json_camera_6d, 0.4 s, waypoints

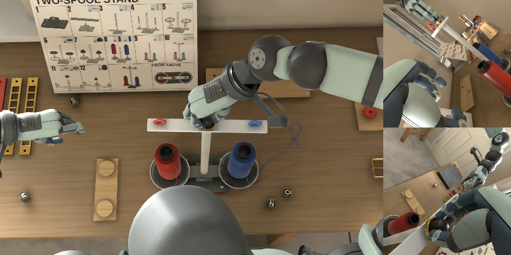R 30 -13 815, 1 34 94, -98 19 -6, 14, tips 13 25 105, 20 51 105, 4 52 105, -8 37 47. L -250 19 915, 42 22 88, -88 35 33, 23, tips 14 -14 91, 14 -64 91, 5 -36 62, -8 -34 55. Base. Camera 1935, -1 -35 -94
{"right": {"position": [0.030, -0.013, 0.815], "rotation": [0.194, 0.920, -0.340, -0.981, 0.186, -0.056], "gripper": 0.014, "thumb": [0.013, 0.025, 0.105], "index": [0.020, 0.051, 0.105], "middle": [0.004, 0.052, 0.105], "ring": [-0.008, 0.037, 0.047]}, "left": {"position": [-0.250, 0.019, 0.915], "rotation": [0.232, 0.913, -0.337, -0.877, 0.346, 0.334], "gripper": 0.023, "thumb": [0.014, -0.014, 0.091], "index": [0.014, -0.064, 0.091], "middle": [0.005, -0.036, 0.062], "ring": [-0.008, -0.034, 0.055]}, "base": [0.000, 0.000, 0.000]}

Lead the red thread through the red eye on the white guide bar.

{"right": {"position": [0.030, -0.013, 0.815], "rotation": [0.194, 0.920, -0.340, -0.981, 0.186, -0.056], "gripper": 0.028, "thumb": [0.013, 0.019, 0.105], "index": [0.020, 0.060, 0.105], "middle": [0.005, 0.060, 0.105], "ring": [-0.008, 0.033, 0.054]}, "left": {"position": [-0.250, 0.019, 0.915], "rotation": [0.232, 0.913, -0.337, -0.877, 0.346, 0.334], "gripper": 0.024, "thumb": [0.014, -0.014, 0.090], "index": [0.013, -0.064, 0.092], "middle": [0.005, -0.036, 0.062], "ring": [-0.008, -0.034, 0.055]}, "base": [0.000, 0.000, 0.000]}
